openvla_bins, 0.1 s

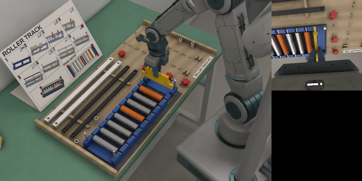R 87 -71 1559, 4 65 75, 58 -63 52, 7. Base. Camera 2088, -4 -65 -76

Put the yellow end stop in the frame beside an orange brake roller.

128 129 129 128 128 128 0 128 128 128
